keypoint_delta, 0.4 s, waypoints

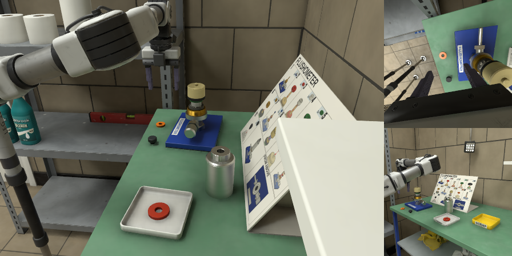R -95 327 901, 1 100 1, 99 -1 -11, 74. Base. Camera 477, -1 47 88, 100 1 0

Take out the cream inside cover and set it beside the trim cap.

R559439475501500499501500499 B500500500
